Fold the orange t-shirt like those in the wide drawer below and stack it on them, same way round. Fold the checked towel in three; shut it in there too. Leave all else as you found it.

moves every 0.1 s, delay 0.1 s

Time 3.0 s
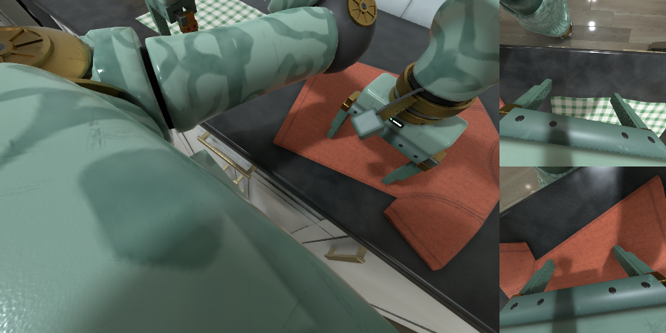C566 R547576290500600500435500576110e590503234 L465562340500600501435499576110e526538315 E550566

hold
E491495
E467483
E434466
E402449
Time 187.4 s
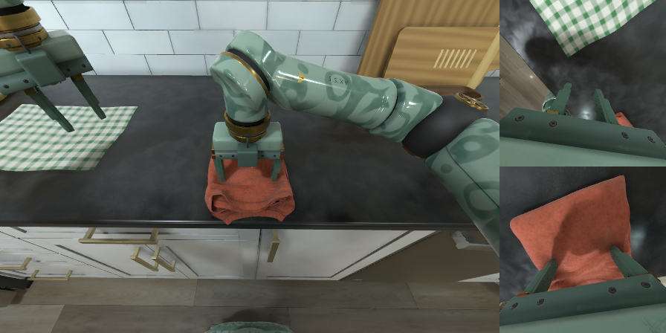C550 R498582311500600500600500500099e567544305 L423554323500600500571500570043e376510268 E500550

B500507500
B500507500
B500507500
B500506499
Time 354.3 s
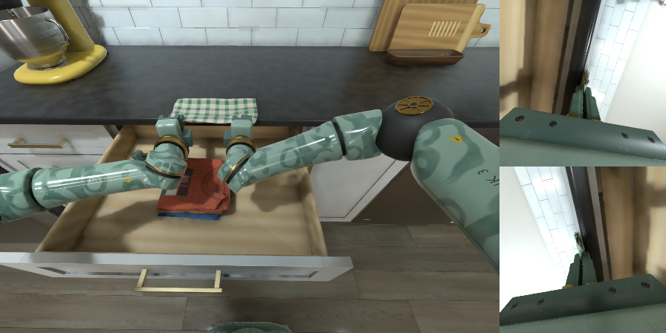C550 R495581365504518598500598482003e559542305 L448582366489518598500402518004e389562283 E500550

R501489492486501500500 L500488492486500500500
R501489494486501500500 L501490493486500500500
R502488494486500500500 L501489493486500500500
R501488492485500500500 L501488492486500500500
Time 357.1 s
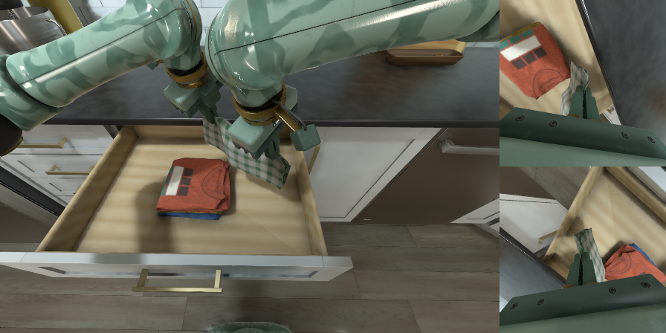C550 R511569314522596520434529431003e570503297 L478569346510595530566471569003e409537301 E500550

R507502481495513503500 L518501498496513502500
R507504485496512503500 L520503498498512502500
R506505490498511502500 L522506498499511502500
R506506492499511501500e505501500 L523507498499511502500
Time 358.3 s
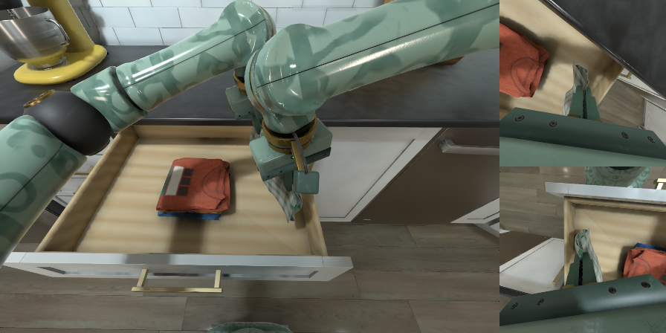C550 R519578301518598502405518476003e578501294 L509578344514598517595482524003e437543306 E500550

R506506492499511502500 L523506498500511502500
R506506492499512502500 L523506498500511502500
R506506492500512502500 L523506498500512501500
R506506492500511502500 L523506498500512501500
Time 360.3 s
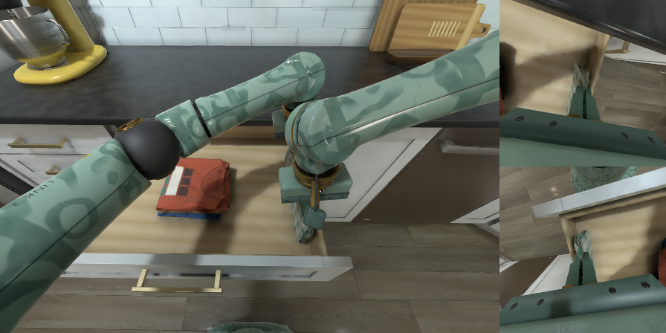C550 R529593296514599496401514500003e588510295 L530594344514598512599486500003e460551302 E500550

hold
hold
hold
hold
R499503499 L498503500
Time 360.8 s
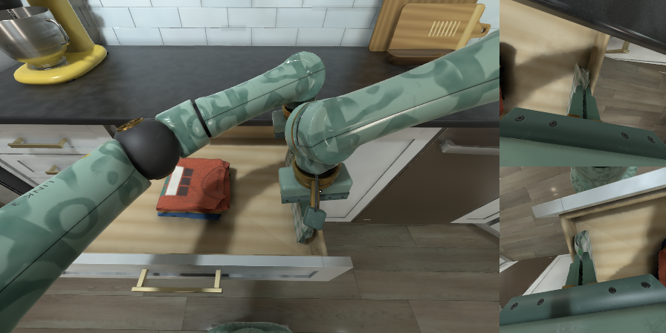C550 R529593296514599496401514500003e588510295 L530593344514598512599486500003e460551302 E500550

R497506500 L497506500
R497507500 L497507500
R497507500 L497507500
R497507499 L497508500
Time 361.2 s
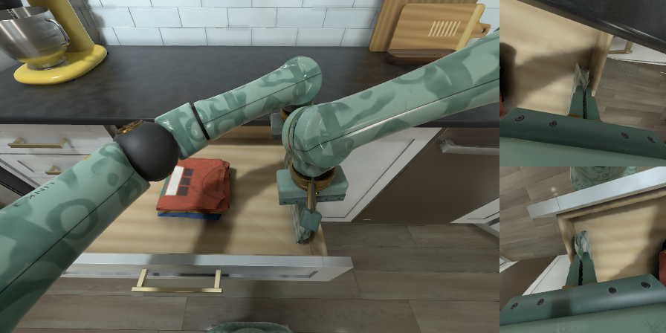C550 R528596296514599496401514500003e586512296 L528596344514598512599486500003e458553302 E500550

R496507499 L497507500
R494507499 L495506500
R493506499500501499500 L492506500
R492505499 L492506499500500499500
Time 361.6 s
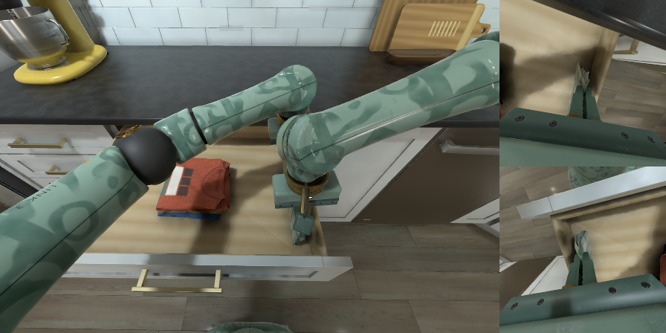C550 R526600296514599496401514500003e582513298 L526599344514598512599486500003e456556302 E500550

R492505499 L492505499
R492505499 L492505500
R492505500501500500500 L492505500
R492505500501500499500 L492505500500500499500
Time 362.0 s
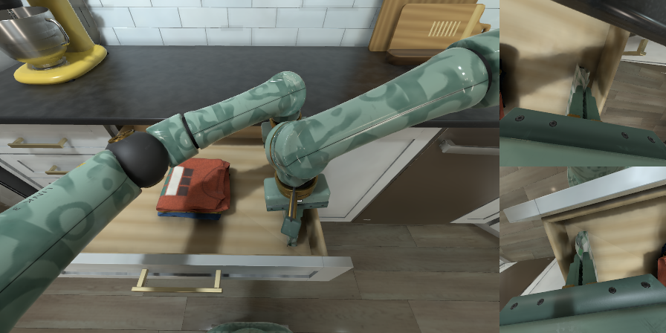C550 R523602296515599496401515501003e578515300 L523602344515598512599485500003e452558302 E500550

R492506499e490506504 L492505500
R492506499e492508504 L492506500
R492506499 L492507499
R492507499500500500500 L491507500500500499500
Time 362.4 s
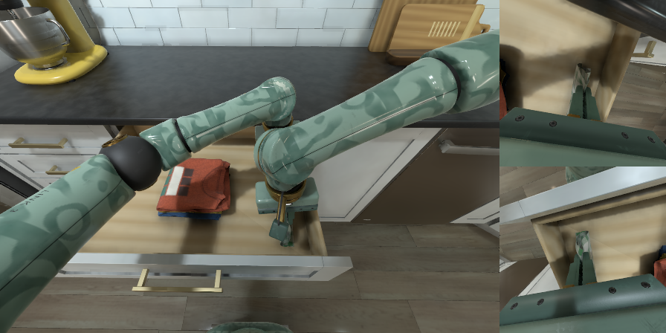C550 R519605297516599497401516501003e574518302 L519605344516598512599484500003e448561302 E500550

R491507499500500499500 L491506500
R491507499 L492506500
R492506499 L492507500
R492506499 L492507500
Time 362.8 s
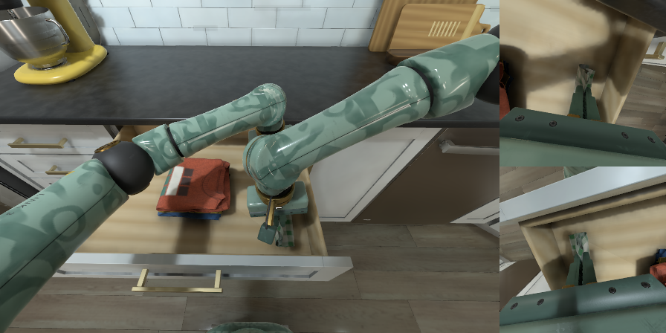C550 R515608297517599497401517500003e569520303 L516608344517598512599483500003e444563302 E500550

R492507499 L491507500500500499500
R492507499500500499500 L492507500
R492507499 L493507500
R493508499 L492507500
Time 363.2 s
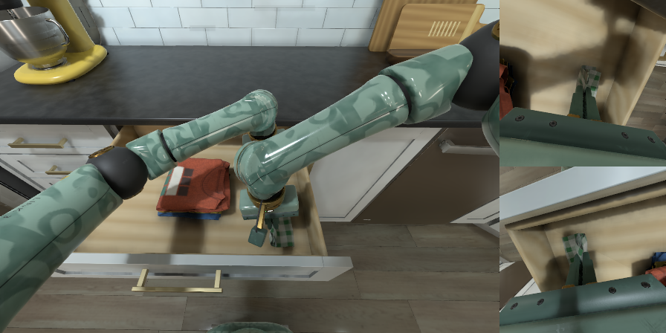C550 R512611297518598497402518500003e564522304 L512612344518598512598482500003e440566301 E500550

R493508499 L492507500501501499500
R493508499500500499500 L493507500
R492508499 L493508500
R492507499 L492508500
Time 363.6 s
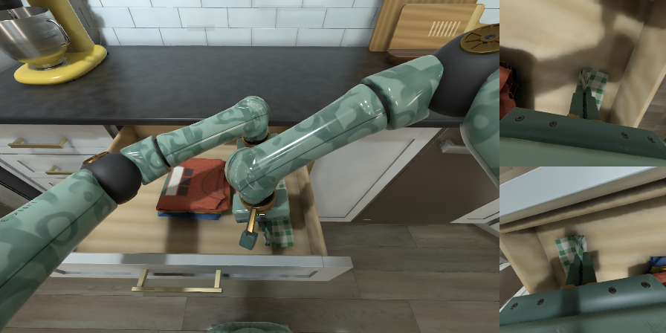C550 R508615297519598497402519500003e560525305 L509615344519597512598481499003e437568300 E500550

R493507499 L493507500500500499500
L496504499
R499501499
L500499500
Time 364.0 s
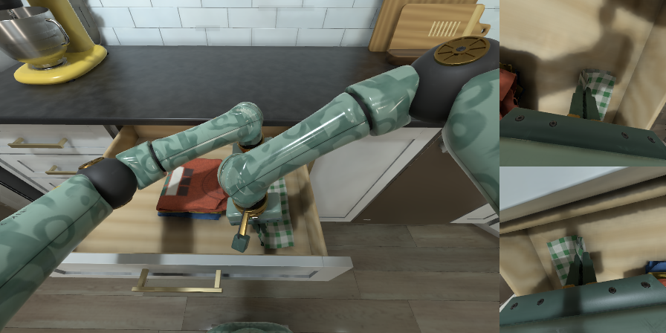C550 R506618297519598497402519500003e558527305 L506618344520597512598480499003e435570299 E500550

hold
hold
hold
R497501499 L497500500
R494502499500500499514 L494502500500500500513
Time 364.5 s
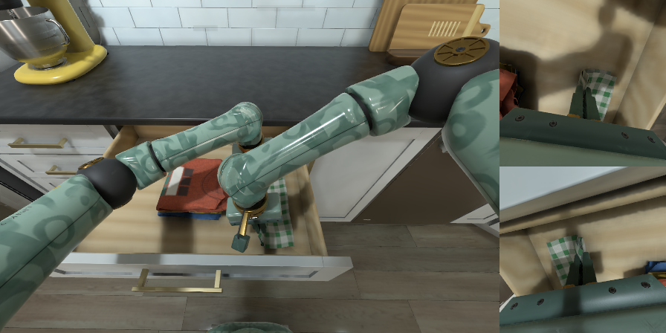C550 R506618297519598497402519500003e557527305 L506618344519597512598480499003e434570299 E500550

R494502500 L494502500
R496501500500501500515 L495501500500500500512
R495500500 L495500499500500501500
R491500500500500501500 L492500499
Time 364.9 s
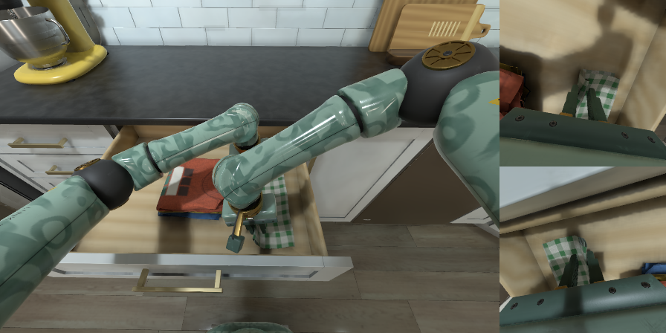C550 R503619297519598496402519501018e554528305 L503619344519597512598481500018e432570299 E500550

R489500500 L490500499500500501500
R490500499500500502500 L490500500500500501500
R491499499 L491499500500500501500
R491498500501500501503 L491498499500500502503
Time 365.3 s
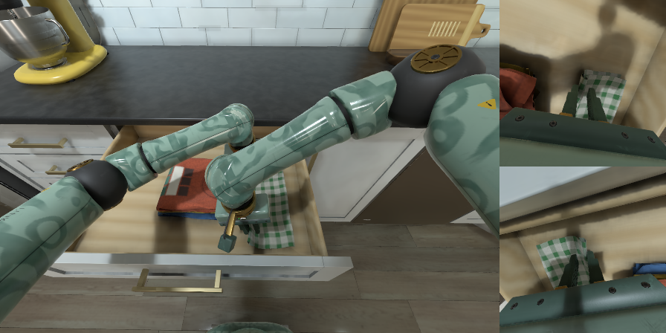C550 R498619297517598496401517501018e552529305 L499619344517598512598482500018e429570298 E500550

R491498500501500501500 L490498499
R492497500500500501500 L491497500500500501500
R495491499500500502500 L496491500500500501500
R499484499 L500484500500500502500
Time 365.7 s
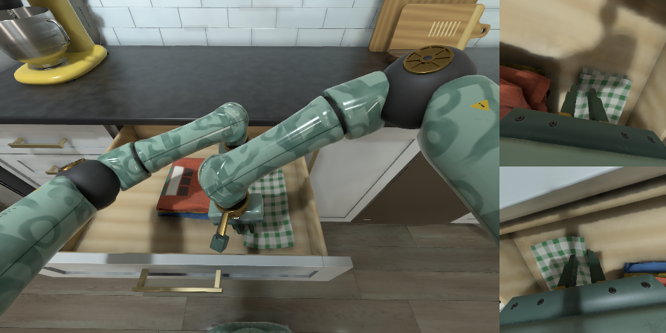C550 R495617296515599497401515501021e550528305 L496617344516598512599484500021e427569298 E500550

R501481499500500502500 L501481499
R501481500500500502503 L501481499500500501503
R501481500 L500482500500500502500
R501481499500500501500 L501480499
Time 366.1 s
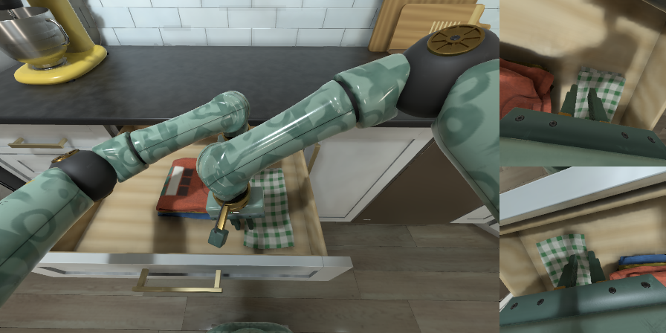C550 R495610297513599497401513501024e553522304 L496610344514598512599486500024e427564301 E500550

R501477499 L502477499500500501500
R502473500500500501500e510486497 L502473499500500501500
R502472499 L502472499500500501500
R502472499499500501503 L502472499500500502503
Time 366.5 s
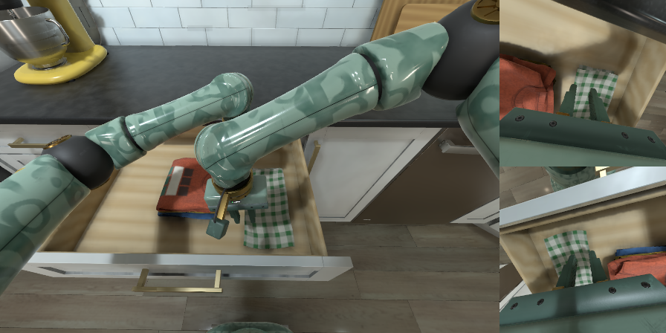C550 R496599297511599497401511501024e557516303 L496600344512599513599488500024e428557303 E500550

R501472500 L501472500
R502472500500500501500 L502471500
R502472500 L502471499500500501500
R501474499500500501500 L502473499
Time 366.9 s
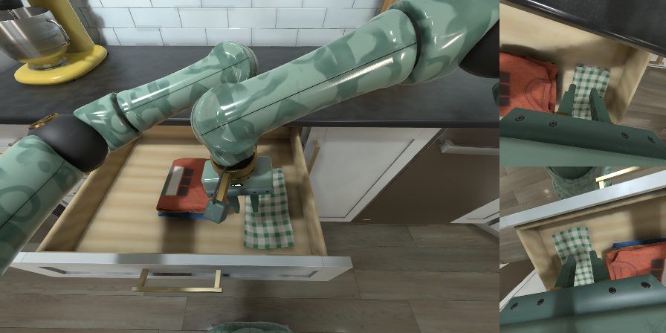C550 R497587297510599497400510500027e560508300 L497587344510599513600490500027e430547305 E500550

R500483499 L501483500
hold
R500500500
L500500499
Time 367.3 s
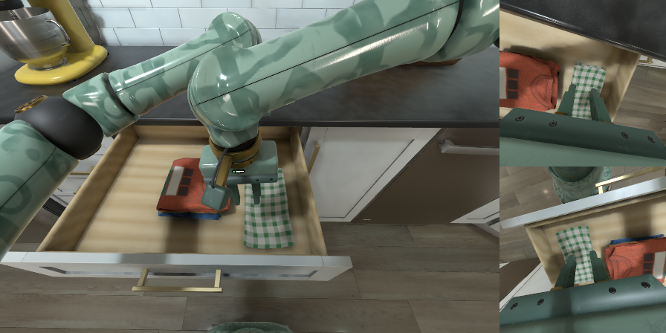C550 R497581297509600497400509500027e561505299 L498581344509599513600491500027e430544305 E500550

R503499500501499500508 L498499498499500501497
R514495505505496501500 L490497496498500502500
R526491511509493501508 L482494493497500502497
R531490512511491501500 L479493491496501502500
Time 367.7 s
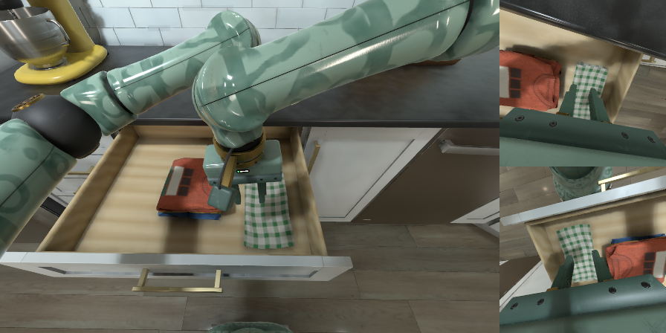C550 R501580298508600502400508497043e568504297 L495581343507599511600493500021e427543305 E500550

R531490513511491501508 L477493491496501502497
R531490513511491501500e538502491 L477493492496500502500
R531489513511491501508 L477493492495500503497
R532489512511491501500 L478492492495500503500
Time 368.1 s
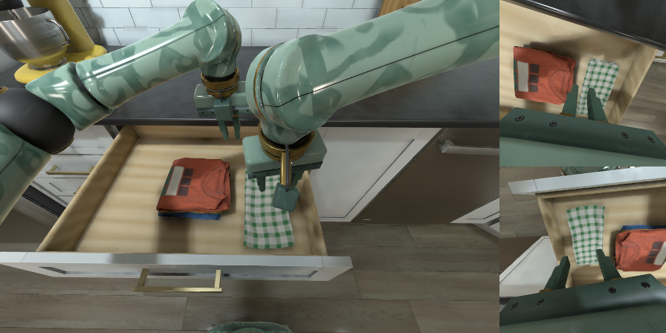C550 R515576304504598520402507484059e585504293 L484578340505600505600495500015e419539304 E500550

R531489512511491501508 L478492491496500502496
R531489513512491500500 L478493491496500502500
R530490513511491500500 L479493490496500503500
R529492512508490498500 L487497480495500502500
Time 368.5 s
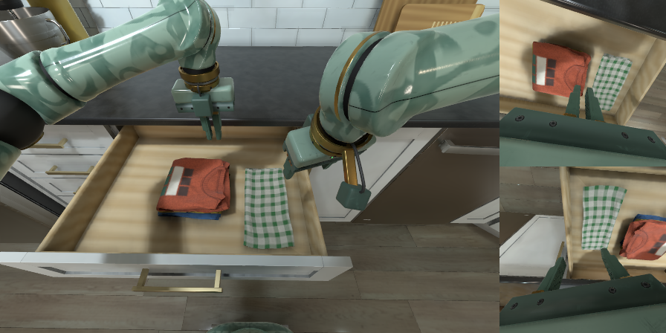C550 R529571310498593537405510471067e604508284 L475574336501600499600499500011e412535301 E500550

R527493512505488496500 L496501469495500501500
R526494512503487494500 L499503464495500500500
R526494512503487494500 L500503463495500500496
R526494512503487494500 L500503463495500500500
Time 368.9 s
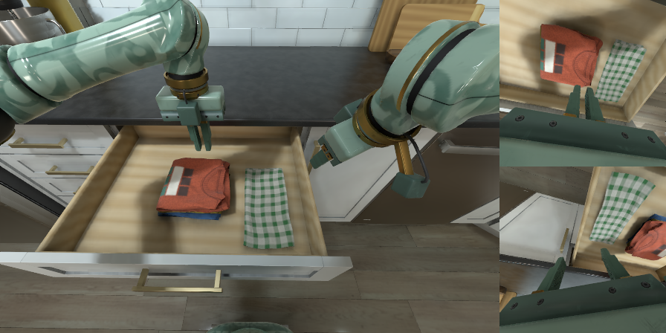C550 R542568316496590543413518455067e616514276 L472575323500600492600500500011e406534299 E500550

R526494512504487494500 L501503463495500500500
R526494512504487495500 L500503464495500500500
R526494512503487495500 L501502463495501500495e494501497
R526494512503487494500 L501502463495500500500e496503498
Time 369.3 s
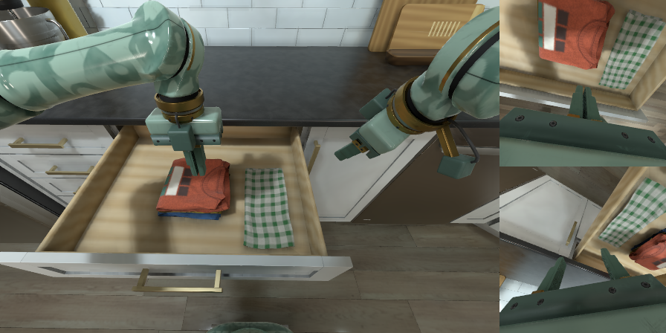C550 R553565322494588547425527439067e624521267 L472577307500599485600500500000e403533297 E500550

R525494512504487494500 L501503464495500500500
R519495510505487495500 L502505469495500500500
R514495509506488496500 L504507473496500500500
R511495508506488496500 L504507475497500500500
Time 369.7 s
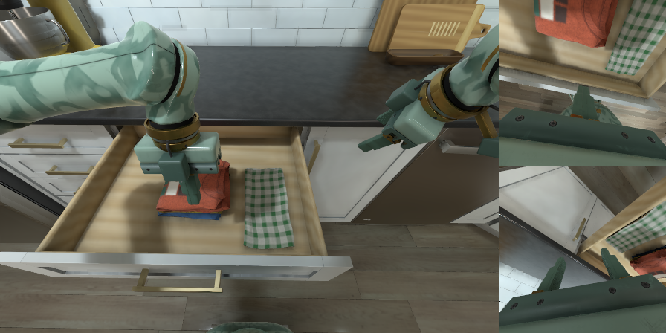C550 R563563327491585551441537428067e629526260 L473579292500598479600500500000e402535297 E500550

R511495507506488497500 L504507475497500500500
R511495507506488497500 L505507475497500500500
R511495507506488497500 L505507475497500500500
R511495507506488497500 L504507475497500500500
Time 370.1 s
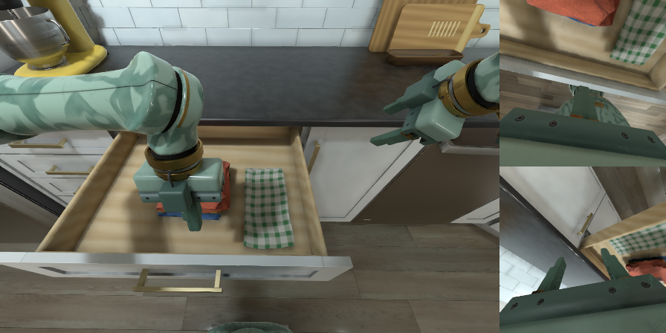C550 R568561330485581557458546422067e632529254 L475582281500597475600500500000e403537298 E500550

R510495507507488497500 L504507476497500500500
R510495507507488496500 L504506476497500500500
R510495507506489497500 L505507476497500500500
R506497504503493498500 L504510482
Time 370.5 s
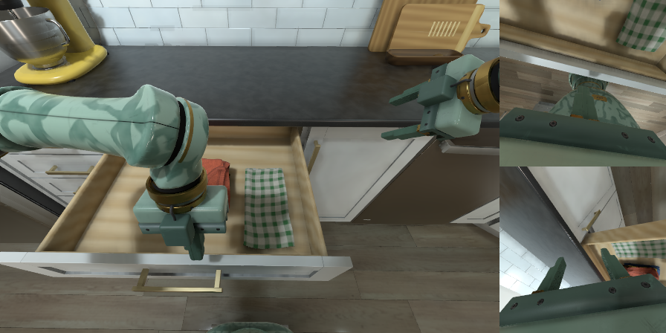C550 R573559334478576561475556421067e634532249 L477585271500596471600500500000e407540299 E500550

R503499501501498499500 L503513488
L502515491
L502515491
L502515495
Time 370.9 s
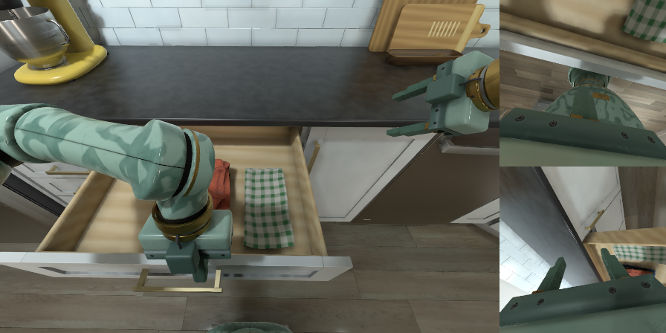C550 R574558335476575561478558421067e634532248 L478592265500595470600500500000e409545300 E500550

L501515500502500500500e500517498
L500516502e500516497
L500515501502500500500
L500509501502500500500
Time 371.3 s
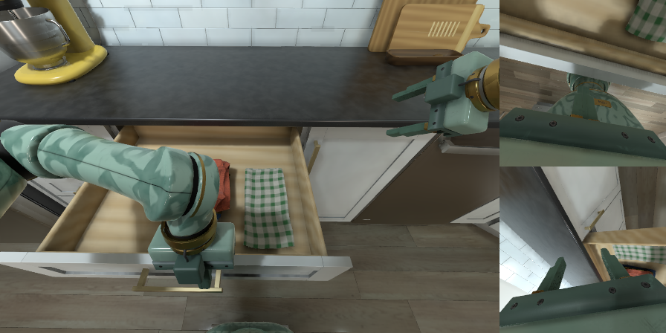C550 R574559335476575561478558421067e634532248 L479599265500596471600500500000e409552299 E500550

hold
hold
hold
hold
L499500506503500499500
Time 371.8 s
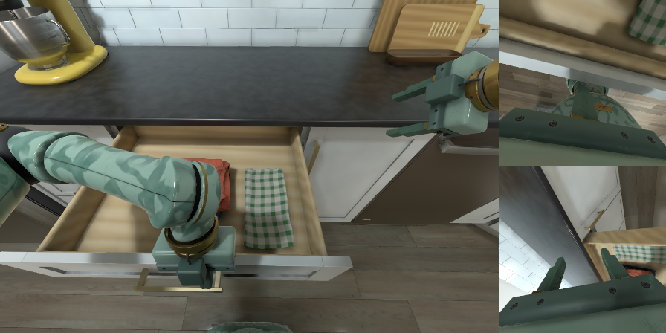C550 R574559335476575561478558421067e634532248 L478600265500596473600500500000e409552299 E500550

L498500512505500500500
L498500515506500500500
L498500516506500500500
L498501517507500500500
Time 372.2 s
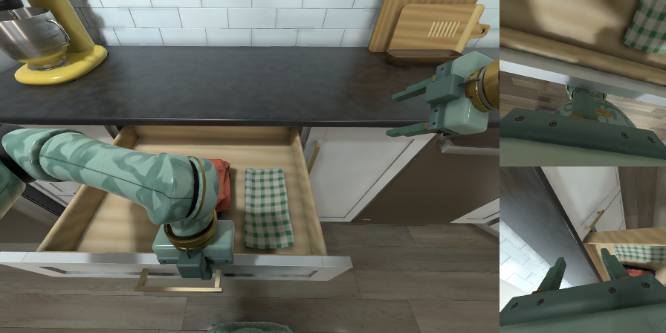C550 R574559335476575561478558421067e634532248 L478600270500598479600500500000e408550299 E500550

R499500500 L497501518507500500500
L496501520509500500500
L494501522511500500500
L494501523512500500500
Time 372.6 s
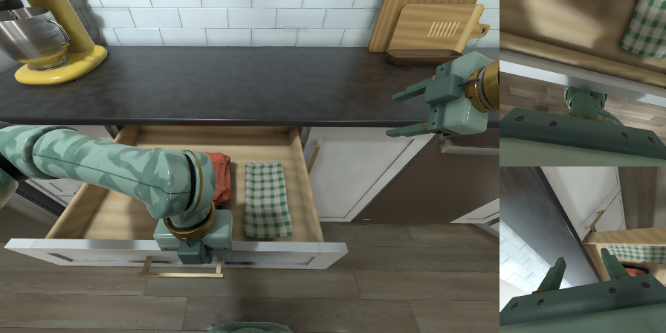C550 R574559335476575561478558421067e634532248 L476601280500600493600500499000e406549298 E500550

L494501523511500500500
L493501523511500500500e493502496
L493500524512500500500e493504496
L494500523512500500500
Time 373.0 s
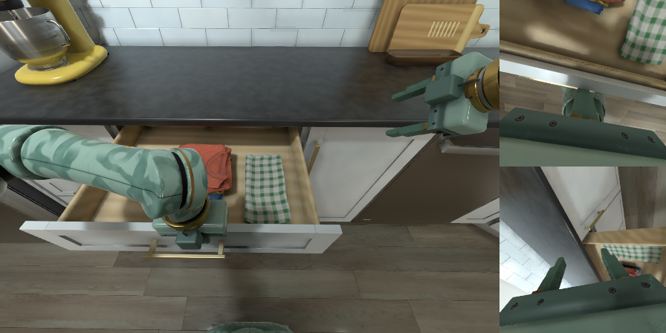C550 R574559335476575561478558421067e634532248 L474601288500600509600500499000e403549297 E500550

L494500523511500500500
L494501525510500500500
L494501528510499500500
L493501530510499500500
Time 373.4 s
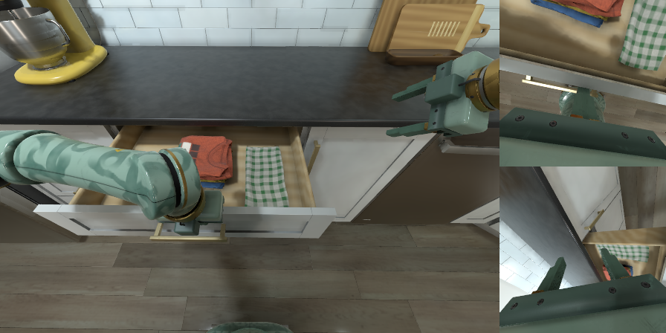C550 R574558335476575562478558421067e634532248 L472601299500597525600500499000e400551295 E500550

L493501529509500500500
L493501529509500500500
L494500529509500500500
L494500529509500499500
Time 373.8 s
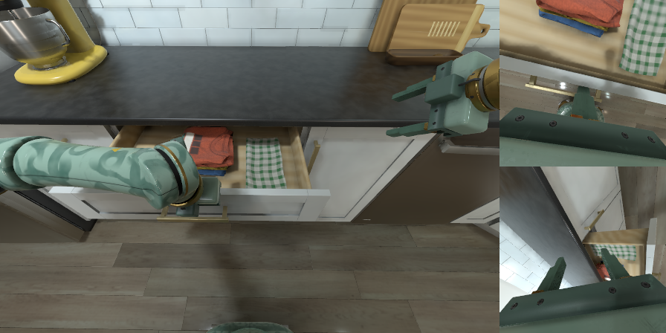C550 R574559334476575561478558421067e634532248 L469602312500592538600501500000e397553293 E500550

L494500529509500499500
L494500529509500500500
L494500528509500500500
L494500528509500499500
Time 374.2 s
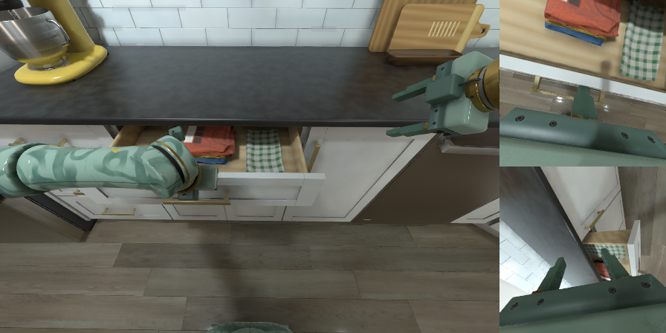C550 R574558334476575561478558421067e634532248 L467602324500586551600501500000e395557290 E500550

L494500528509500499500
L496500527508500500500
L498501525506500500500
L499501523505500499500
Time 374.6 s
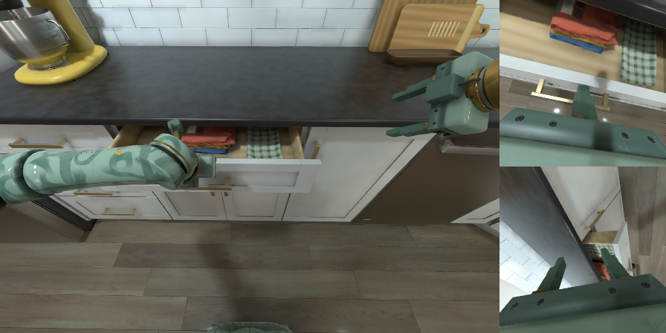C550 R574558334477575561478558421067e634532248 L465602336500579561600501500000e394559289 E500550

L499501523505500499500
L499500523506500500500
L499500524506500500500
L499500524506501499500
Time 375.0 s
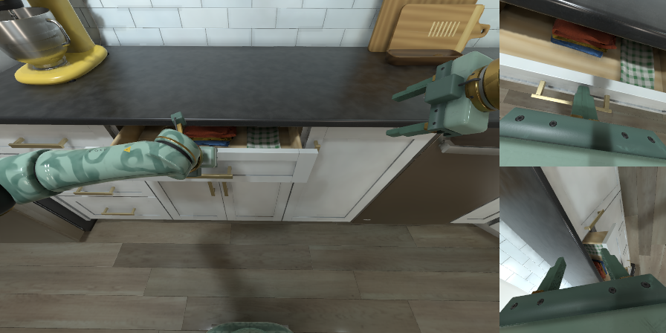C550 R574559334477575561478558421067e634532248 L464602347500574567600501500000e395561289 E500550

L499500523506501499500
L499500523505500500500
L499500523505500500500
L499500519504500500500
